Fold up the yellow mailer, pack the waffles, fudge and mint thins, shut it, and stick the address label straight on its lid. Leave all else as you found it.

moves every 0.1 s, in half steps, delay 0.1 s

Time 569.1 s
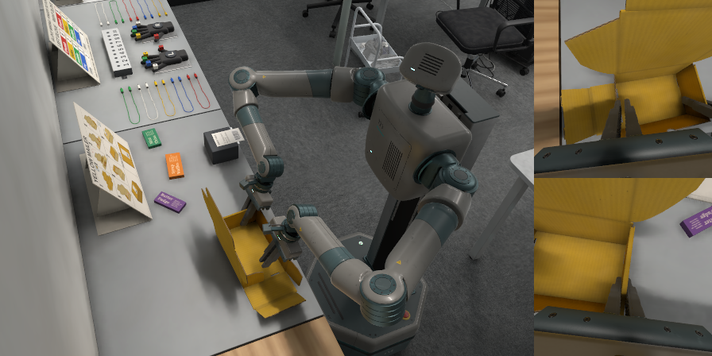C548 R492852507466592483456500590009e492767597 L511831454467594506461480590009e579748381

L445480589548506489500e478528515
L427480603547508493497e459534531
L418484616542506496500e440538549
L416490621533504498500e429538563
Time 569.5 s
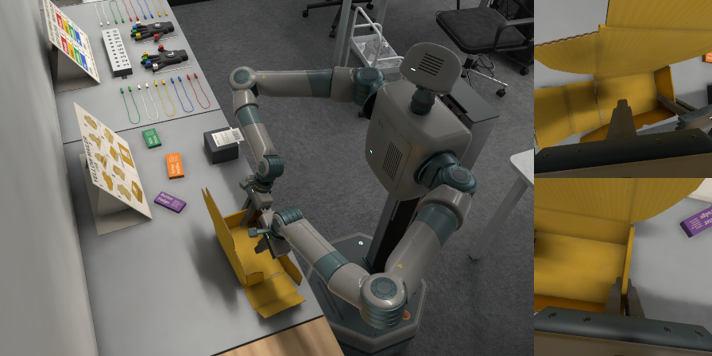C548 R492852507466592483456500590009e492767597 L503828467473592530462461584000e574753384

L421496627521502499500
L428502631
L432506632
L438514625e414516606
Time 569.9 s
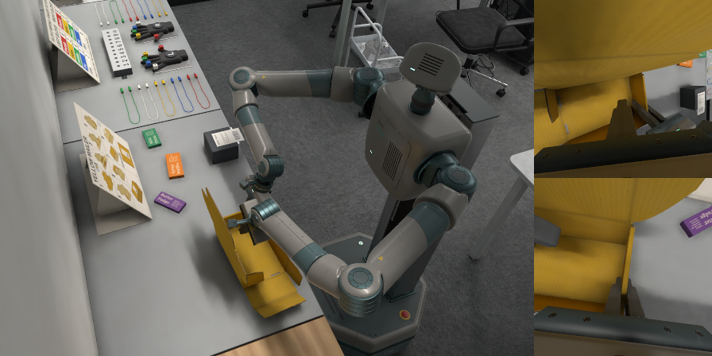C548 R492852507466592483456500590009e492767597 L491827486475588541463452579000e561757397

L450526601
L465540574
L481548543
L493548521
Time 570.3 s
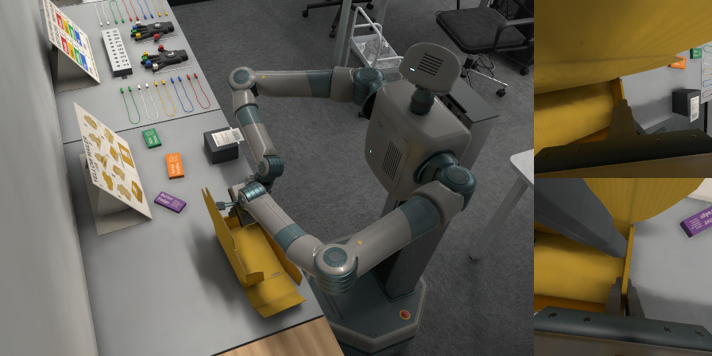C548 R492852507466592483456500590009e492767597 L483832501475588541463452579000e552760409

L499544506
R501506502 L500540502
R503506503 L502546500
R506506501500502498500 L504548501
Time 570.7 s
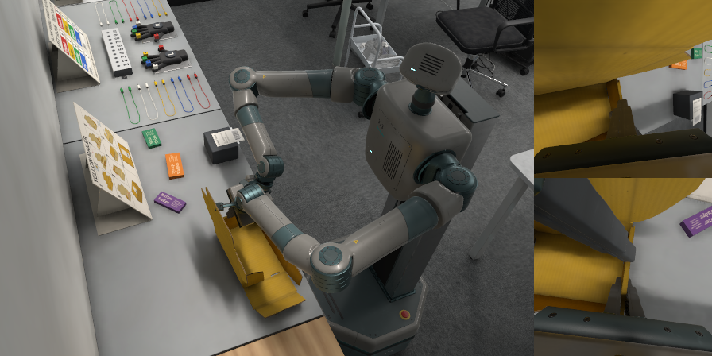C548 R492852507466592483456500590009e492767597 L482835503473587542463450579000e552763409

L504550501
R508506502 L504552501
hold
hold
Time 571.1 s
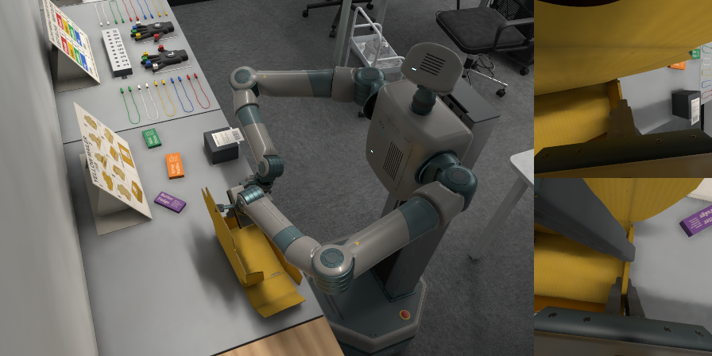C548 R492852507466592483456500590009e492767597 L482835503473586543464449578000e552764408

hold
hold
hold
hold
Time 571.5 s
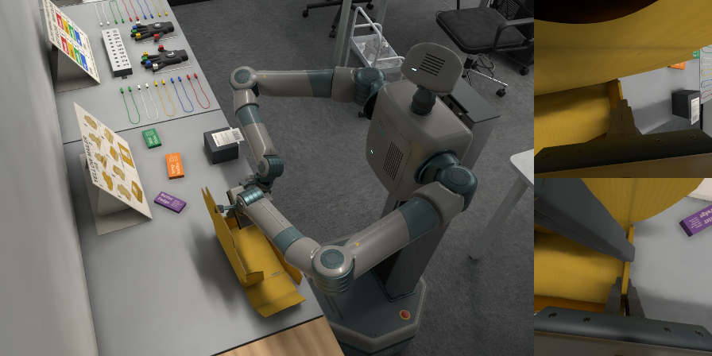C548 R492852507466592483456501590009e492767597 L482835502474586544464449578000e553764408

hold
hold
hold
L501554502
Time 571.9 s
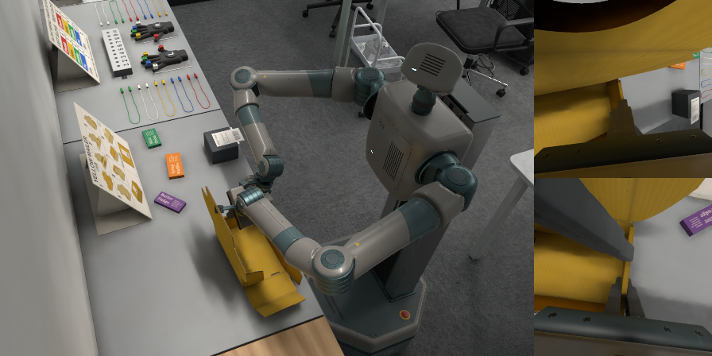C548 R492852507466593483456501590009e492767598 L482835502474586544464449578000e553764408

L501558502
hold
R506504501 L501560502
hold
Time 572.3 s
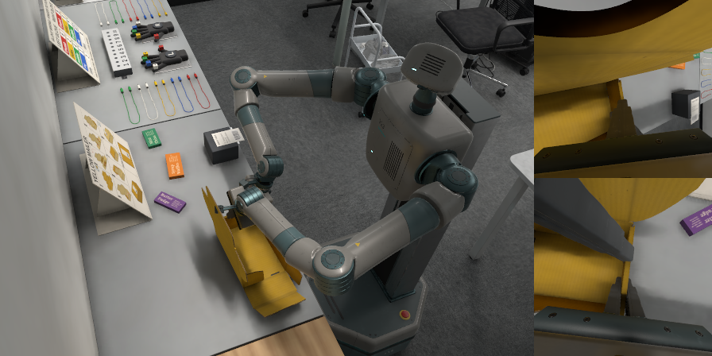C548 R492852507466593483456501590009e492767598 L482835502474586544464449578000e553764408

hold
hold
hold
hold
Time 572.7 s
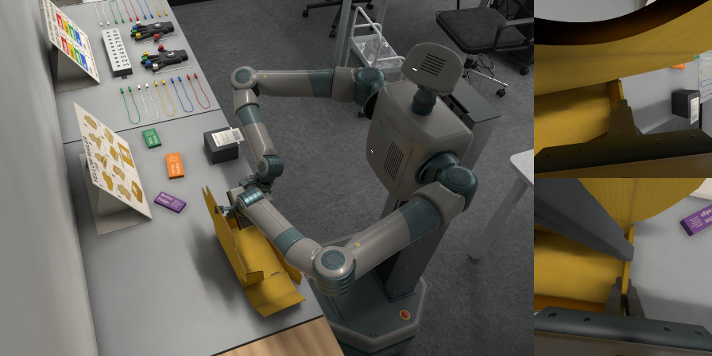C548 R492852507466593483456501590009e492767598 L482835502474586545464448578000e553764408

hold
hold
hold
hold
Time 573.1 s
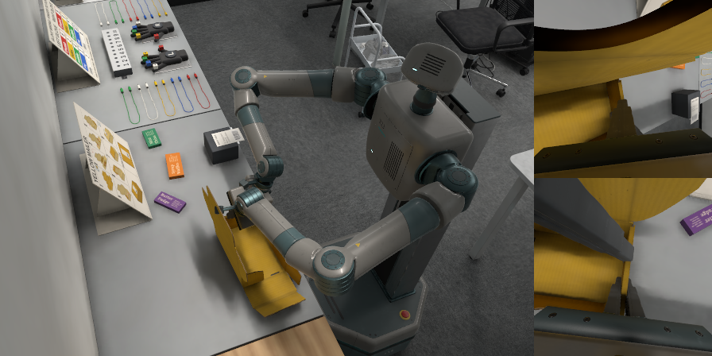C548 R492852507466593483456501590009e492767598 L482835502474586545464448578000e553765408

hold
hold
hold
hold
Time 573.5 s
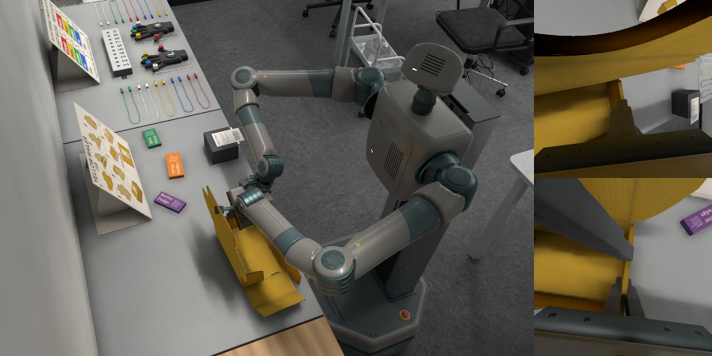C548 R492852507466593483456501590009e492767598 L482835502474586545464448578000e553765408

hold
hold
hold
hold
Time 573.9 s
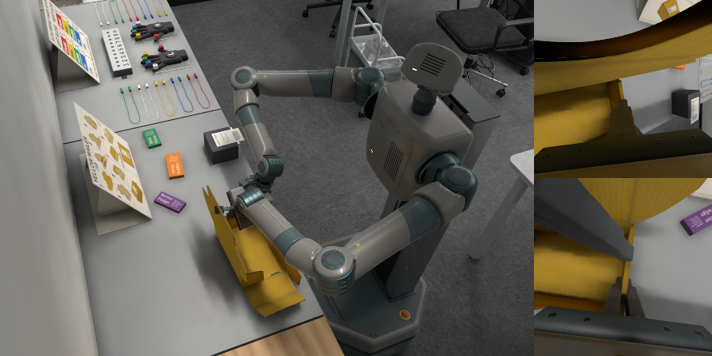C548 R492852507466593483456501590009e492767598 L482835502474586545464448578000e553765408

hold
R501508502502500500505
R500514502502500500503
R497520503 L501556502
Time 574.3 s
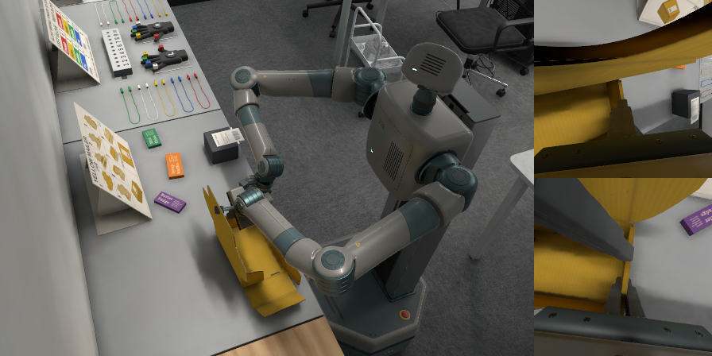C548 R493853508467593483456501590015e492768597 L482835503474585545464448577000e553765408

R496522501 L504552501
R496520499 L502534500e490500516
L502510500e491486512
L505484497e492470506
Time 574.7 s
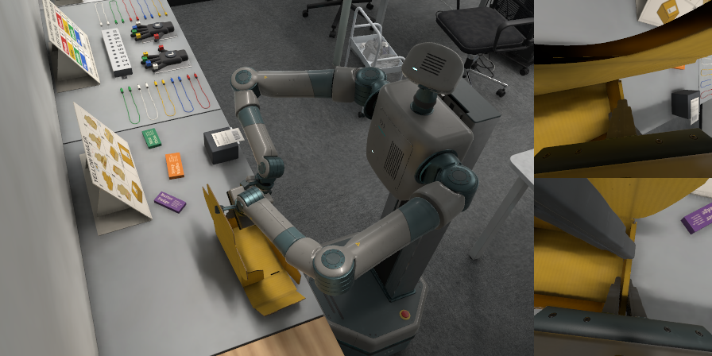C548 R492854508466593483456500590012e492768597 L482835502473586544463449578000e552764409

L511462490
L534452463
L561452431
L584464401
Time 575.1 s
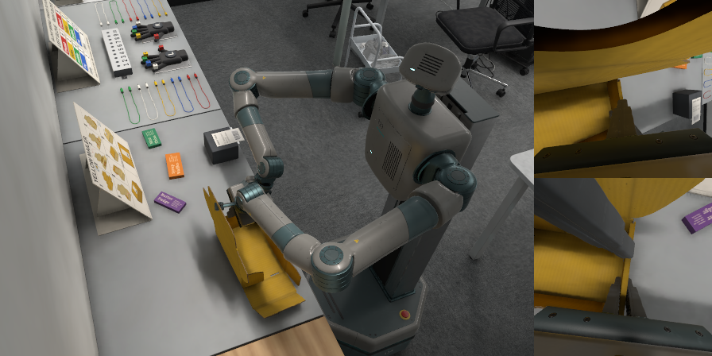C548 R492854508467593483456501590012e492768597 L484831500474587541463452579000e555759404

L597476390e591480393
L602480387498500500500e599474393
L609484391494500499500
L619494404482500498500
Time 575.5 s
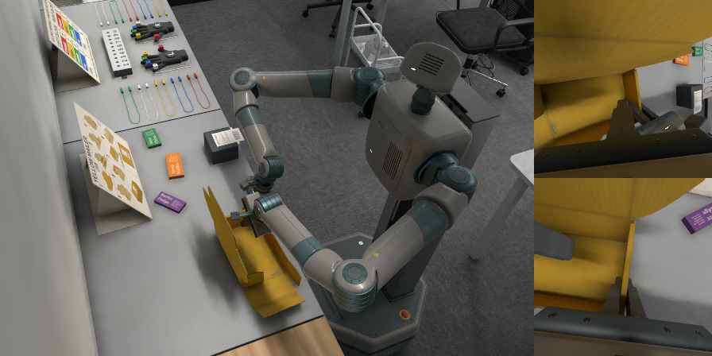C548 R492854508466593483456500590012e492768597 L498827484473587541463452579000e569755388

L630502417472498495500
L637510431462496495500
L641516438456496493500
L641520440454496495500
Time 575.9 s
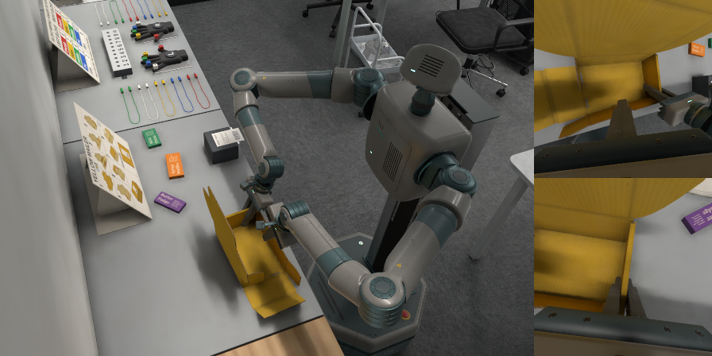C548 R492854508466593483456500590012e492769597 L518827472474592528461463585000e579749381

L637528439454496495500e500470502
L618556441464496495500
L591584442474496496500
L559612447
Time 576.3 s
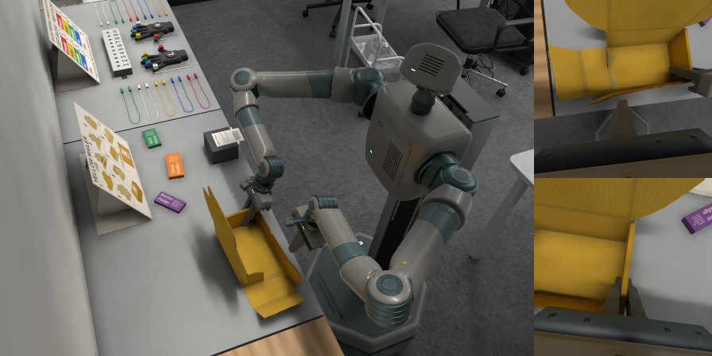C548 R492854508466593483456500590012e492768597 L538832463476597507459483589000e580748380

L531620452
L501604453e529564484
L479580453
L461548451502500500500
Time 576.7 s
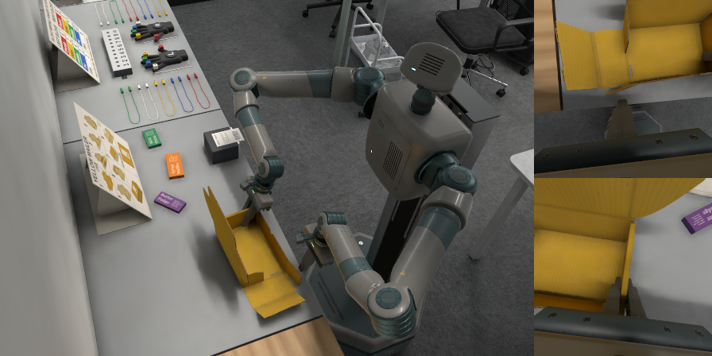C548 R492854508466593483456500590012e492768597 L543849456477597503457488590000e585759377

L447524450505502503500
L435508455511502505500
L422500464515502506500e527492484
L411496486516502500500e493484502
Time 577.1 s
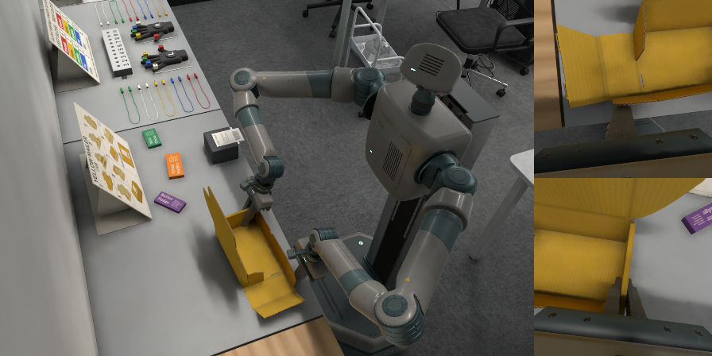C548 R492854508466593483456500590012e492768597 L535854448476597506458484590000e590759374

L405494509517502490500
L405494542517502482500
L414494571516502475500
L439496594515502475500
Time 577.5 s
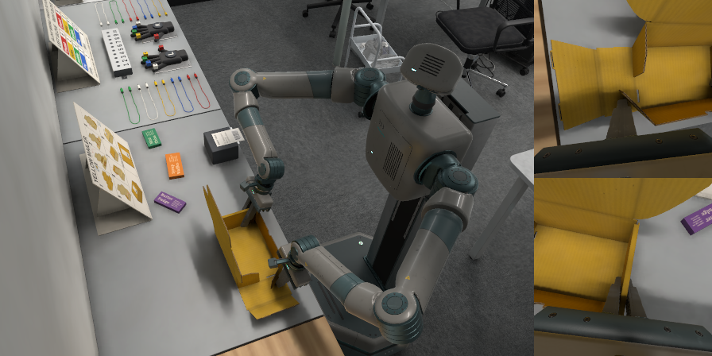C548 R492854507465592484457499590012e492768596 L521853449482597515458478588000e581757379

L468500603511502480500
L498502600507502487500e435512556
L518504587e452508544
L522502561
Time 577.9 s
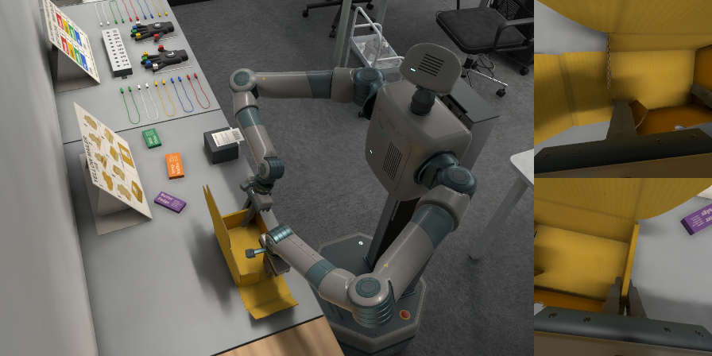C548 R492854507465592484457499590012e492768596 L516853464493597521457478587000e570759388

L518502537
hold
L505500503
L491498477
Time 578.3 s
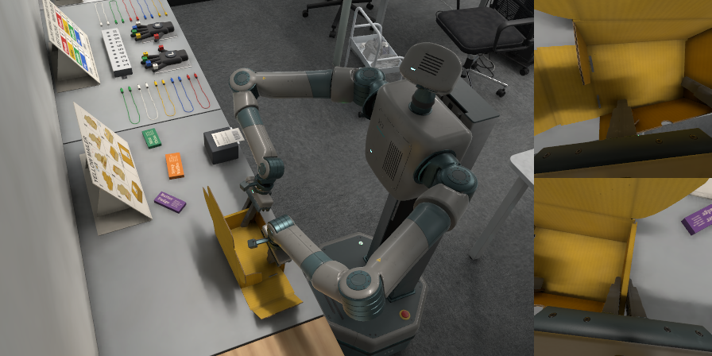C548 R492854507466592483456500590012e492768597 L518853470493597521457478587000e568759390

L480496448500500502500
L485496410496500509500
L502494383492498515500e573484438
L521484365490498508500e582474434
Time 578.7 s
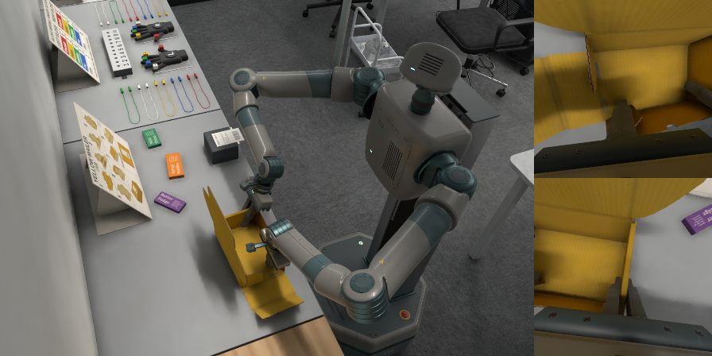C548 R492854507466592483456501590012e492768597 L516853462491597521457478588000e574758385

Re501510496 L531470359490500498500e581462440
L534452362494500490500e582458442
Re501510496 L533438366e588456446
L537436367
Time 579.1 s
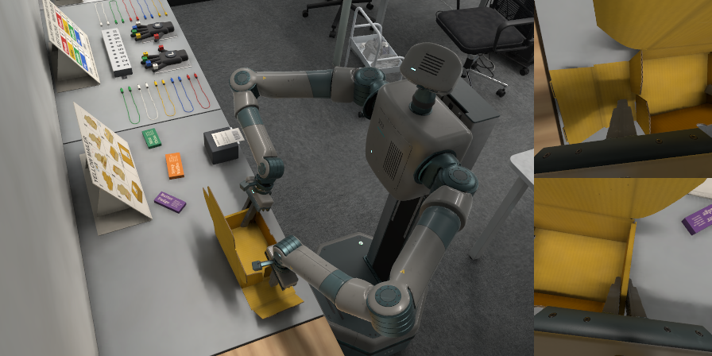C548 R492854507466592483456501590012e492768597 L520849441491598516457481588000e588752375

L541442368502500499500
L548472372506500501500
L550506383509500504500
L537544417511500505500e580530470
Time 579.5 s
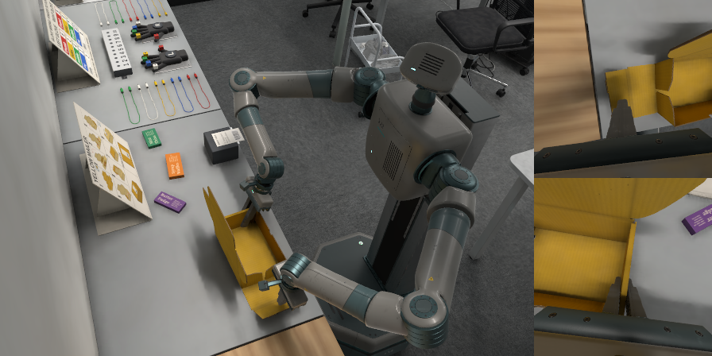C548 R492854507466592483456501590012e492768597 L527841421491598518457480588000e606750367

L522566454509500504500e543536486
L508558483e511528497
hold
hold
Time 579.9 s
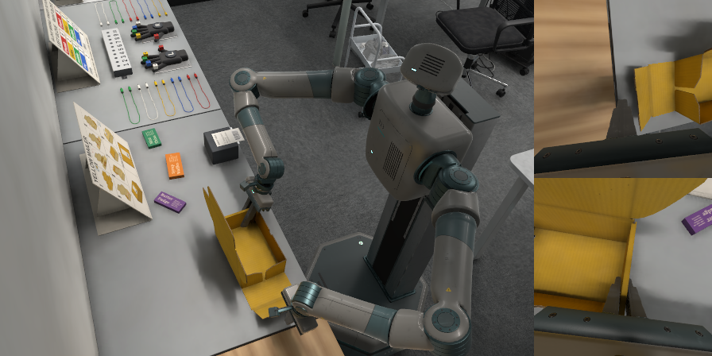C548 R492854507466592483456500590012e492768597 L531849413489597523458474587000e611754365

L500504502
hold
hold
L489506518505500503500
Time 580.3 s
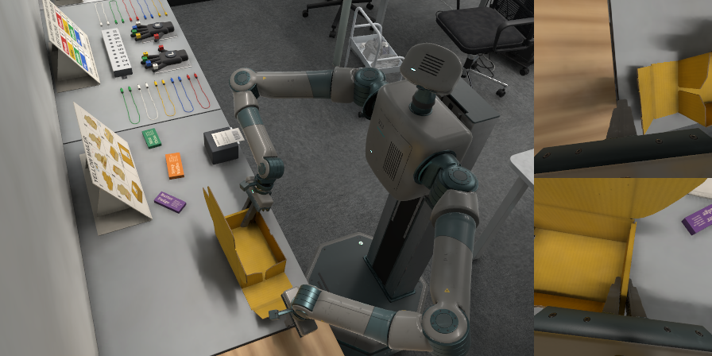C548 R492854507466592483456500590012e492769597 L531850412489597523458475587000e611755365

L481512534511500505500
L470516552517502508500
L466516564518502509500
L464514569520500509500
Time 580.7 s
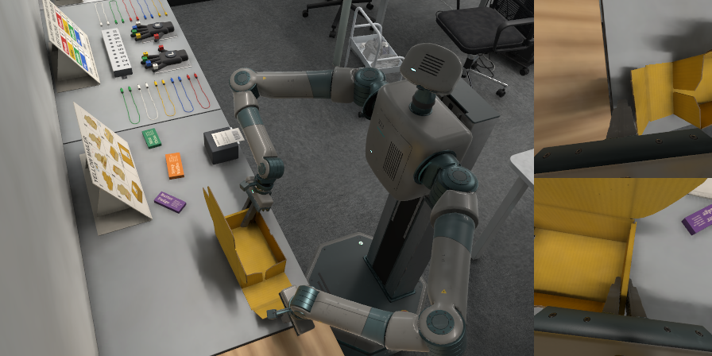C548 R492854507466592483456500590012e492769597 L527853419486595529459467585000e609758366

L467510566520500509500e479528509
L475510558518500509500e479522509
L482512547
L487506534505500503500
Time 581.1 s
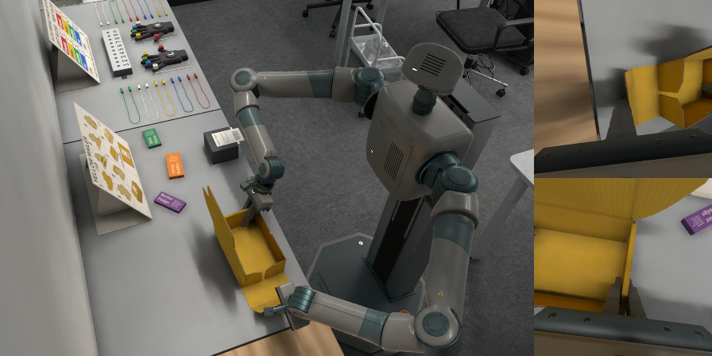C548 R492854507465592483456500590012e492769597 L523854427482590539461457581000e607761367

L491478518
L494456515503500503500
L494446517504500501516
L491444518506500501500
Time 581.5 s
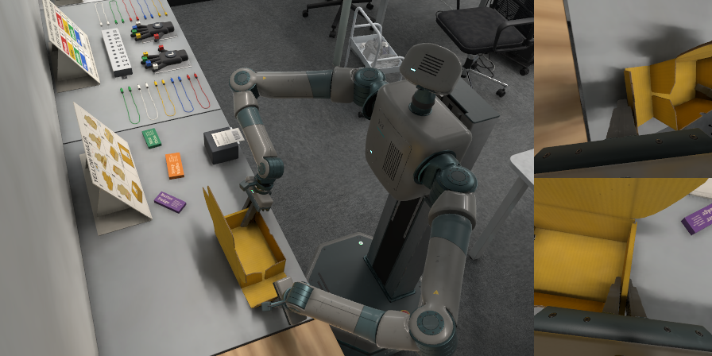C548 R492854507466592483456500590012e492769597 L522849430481590540462455581000e606760367

L491446520506500501530
L489454526
L488458532502500500515
L485462535
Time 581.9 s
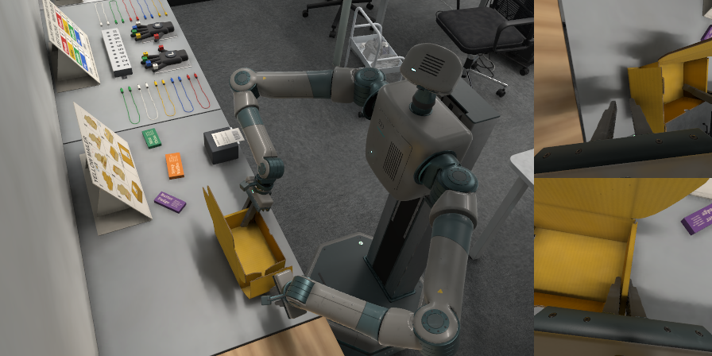C548 R492854507466592483456500590012e492769597 L520842432480588542462453580044e606757367

L484466539500500500514
L481468543498500500500
L478472548496500499500e454476518
L473476559492500498500
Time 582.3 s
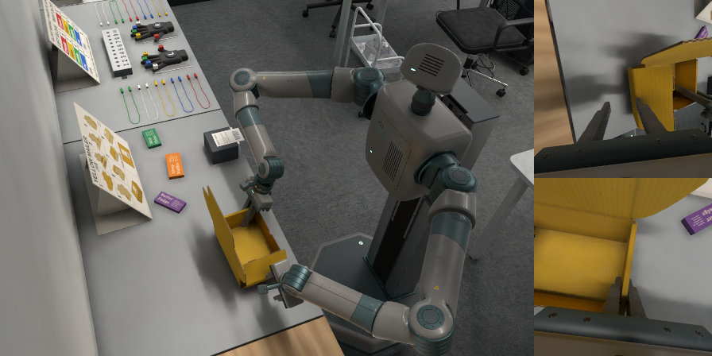C548 R492854507466592483456500590012e492769597 L518837438480589542462454580058e602755368

L469480566489500495500
L467486574487500495500
L467492574483500492500
L471500567479500493500
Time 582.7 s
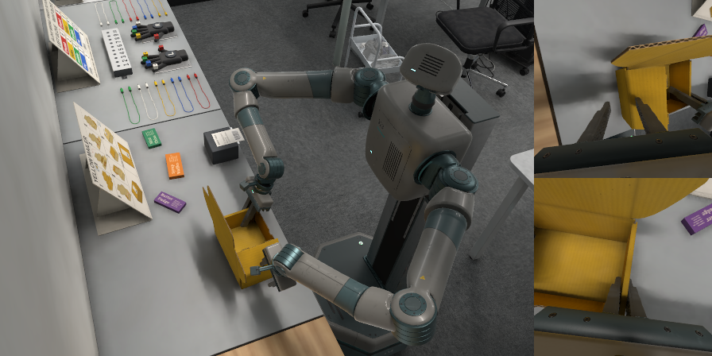C548 R492854507466592483456500590012e492769597 L513834448483592536460460583058e589750374

L478508556475498494500
L488518540470498495500
L500528527466498498496e426470558
L508536516460496504500
